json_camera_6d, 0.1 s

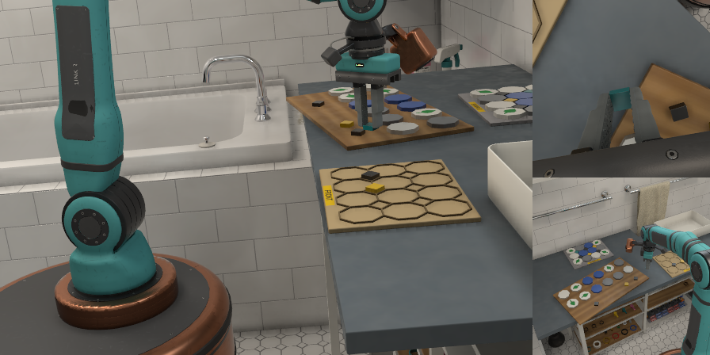R 191 -106 1374, 9 94 32, -76 -14 64, 20. Camera 415, -9 -94 -32
{"arm": {"position": [0.191, -0.106, 1.374], "rotation": [-0.647, 0.304, -0.699, -0.757, -0.144, 0.638], "gripper": 0.020}}

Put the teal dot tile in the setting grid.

{"arm": {"position": [0.205, -0.083, 1.312], "rotation": [-0.673, 0.299, -0.677, -0.734, -0.156, 0.661], "gripper": 0.000}}
